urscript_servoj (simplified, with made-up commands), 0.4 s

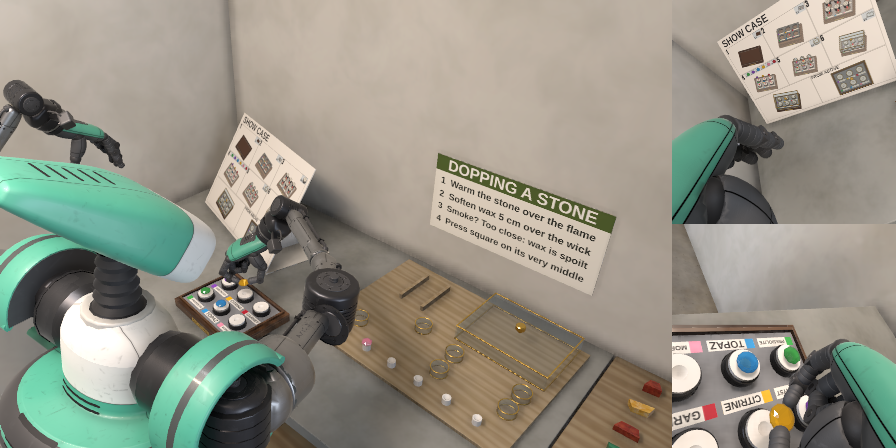R joints 92 -5 -86 52 119 -75 -71, 465 177 69, -1 2 -100, -56 83 2, 9, tips 18 30 106, 18 63 108, 7 45 65, -10 42 57, -22 42 52. L joints -50 75 107 115 96 -100 11, 331 464 324, 0 0 -100, -100 0 0, 96, tips 15 12 123, 21 -106 124, 4 -106 125, -13 -107 122, -28 -104 102. Torso joints 230. Base. Camera -309 -637 932, 69 49 -53, 59 -81 1
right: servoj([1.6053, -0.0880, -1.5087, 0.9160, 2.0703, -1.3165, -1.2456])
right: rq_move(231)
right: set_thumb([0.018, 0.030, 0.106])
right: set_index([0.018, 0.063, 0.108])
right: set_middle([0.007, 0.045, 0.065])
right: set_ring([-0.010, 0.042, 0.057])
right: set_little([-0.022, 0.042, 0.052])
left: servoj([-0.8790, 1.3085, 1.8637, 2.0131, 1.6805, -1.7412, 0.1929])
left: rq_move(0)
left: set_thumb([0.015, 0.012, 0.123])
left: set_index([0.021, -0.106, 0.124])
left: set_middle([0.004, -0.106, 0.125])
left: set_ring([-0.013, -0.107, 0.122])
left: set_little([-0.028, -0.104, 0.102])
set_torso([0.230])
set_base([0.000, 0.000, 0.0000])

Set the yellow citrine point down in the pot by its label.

right: servoj([1.5921, -0.0900, -1.5113, 0.9135, 2.0615, -1.3027, -1.2536])
right: rq_move(255)
right: set_thumb([0.018, 0.032, 0.105])
right: set_index([0.019, 0.058, 0.106])
right: set_ring([-0.011, 0.042, 0.057])
right: set_little([-0.021, 0.042, 0.052])
